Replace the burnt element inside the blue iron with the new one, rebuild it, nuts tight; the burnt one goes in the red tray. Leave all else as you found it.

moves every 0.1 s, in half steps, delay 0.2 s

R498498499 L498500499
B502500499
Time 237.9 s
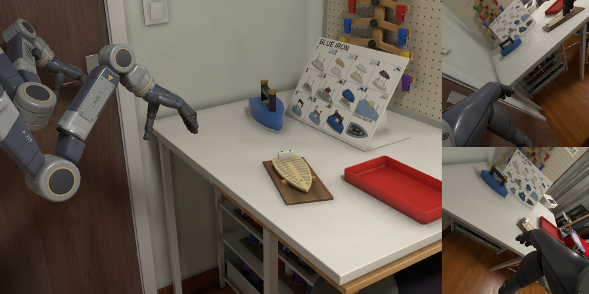C524 R462620543500600500591500542096t515488623i521606624m504606625r487607622l472604602e404622486 L385617603500600500409500458096t515512623i521394624m504394625r487393622l472396602e382596531

B507500495
B514499490
L502500501 B521498484
B527498480
B533497475
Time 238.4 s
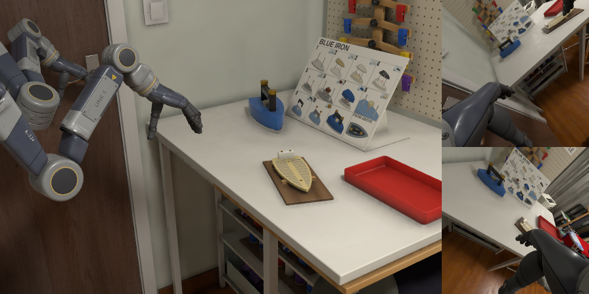C524 R466620541500600500592500540096t515488623i521606624m504606625r487607622l472604602e407622486 L390617603500600500408500460096t515512623i521394624m504394625r487393622l472396602e385596531

B538496471
B543496468
B547496465
B551495461
B554495459
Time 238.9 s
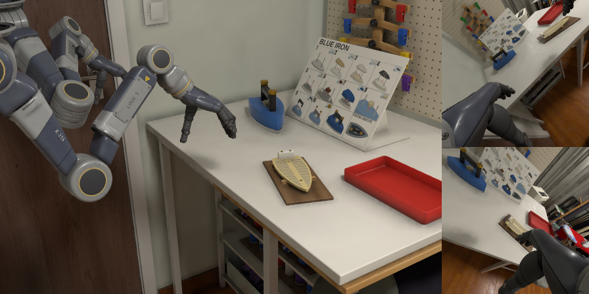C524 R489620533500600500595500530096t515488623i521606624m504606625r487607622l472604602e423622485 L420617603500600500404500470096t515512623i521394624m504394625r487393622l472396602e406596532

B556494458
B558494457
B558494456
B558494456
B557494457
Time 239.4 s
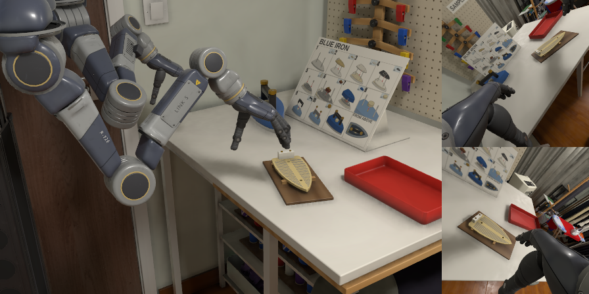C524 R521620517500600500599500514096t515488623i521606624m504606625r487607622l472604602e447622480 L464617597500600500401500486096t515512623i521394624m504394625r487393622l472396602e438596529

B555495459
B553495461
B550495463
B545496465
B540496469
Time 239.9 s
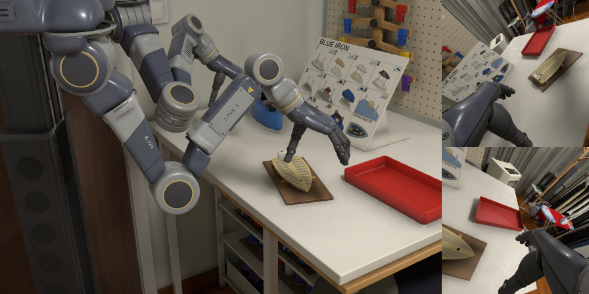C524 R549620495500600500600500498096t515488623i521606624m504606625r487607622l472604602e471622471 L506617583500600500400500502096t515512623i521394624m504394625r487393622l472396602e470596521

B535497473
B530498478
B524498482
B518498487
B511499492
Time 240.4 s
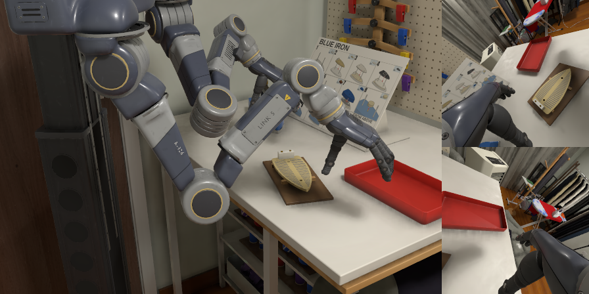C524 R566620478500600500599500487096t515488623i521606624m504606625r487607622l472604602e486622462 L532617571500600500401500513096t515512623i521394624m504394625r487393622l472396602e491596512

hold
hold
hold
hold
hold
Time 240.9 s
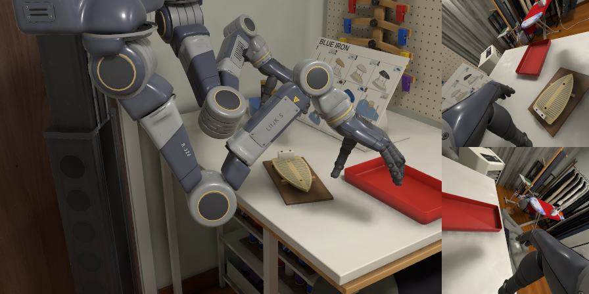C524 R568620475500600500599500485096t515488623i521606624m504606625r487607622l472604602e489622460 L537617568500600500401500515096t515512623i521394624m504394625r487393622l472396602e496596509

hold
hold
hold
hold
hold
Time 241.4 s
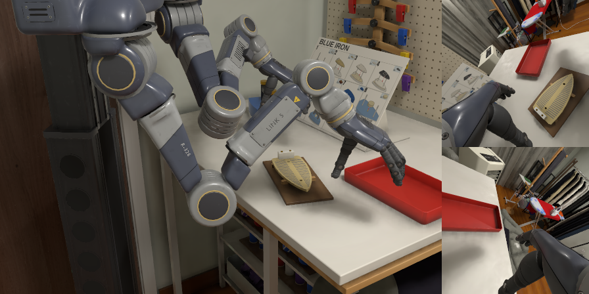C524 R569620475500600500599500485096t515488623i521606624m504606625r487607622l472604602e490622460 L537617568500600500401500515096t515512623i521394624m504394625r487393622l472396602e496596509

R498498500
R498490500e502492500 L498492500e500492500
R498476500e502478500 L498478500e500478500
R498464502e502464500 L498462502e502466500
R498452502e504456500 L498452502e506458502
R498446500e508454500 L498448500e508456502
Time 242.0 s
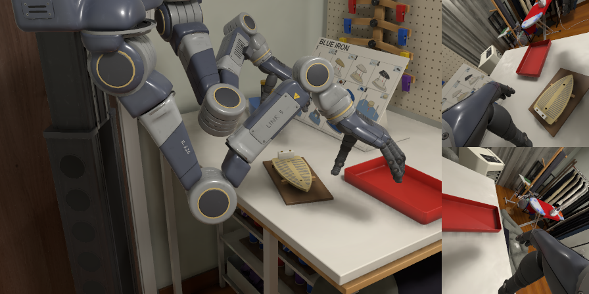C524 R569617475500600500599500485096t515488623i521606624m504606625r487607622l472604602e490619460 L537614568500600500401500515096t515512623i521394624m504394625r487393622l472396602e496594509

R498454500e504458500 L498454500e504460502
R498462500e500460500 L498460500e500462500
R498464500e498462500 L498462500e498460500
R498462500e500460500 L498462500e498460500
R498460502e500460500 L498462502e498460500
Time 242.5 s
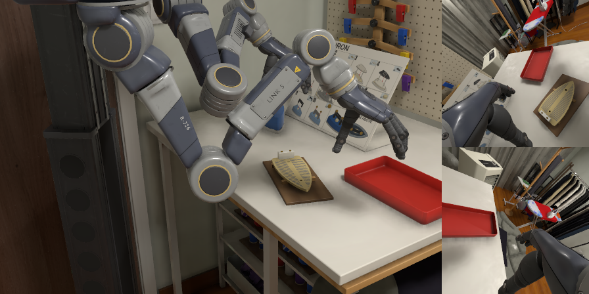C524 R569605475500600500599500485096t515488623i521606624m504606625r487607622l472604602e491608460 L537602568500600500401500515096t515512623i521394624m504394625r487393622l472396602e497583510

R498458502e502458500 L498458502e500460500
R498462500e498460500 L498460500e498460500
R498472500e492464500 L498472500e490462496
R496486500e492480500 Le490478496
hold
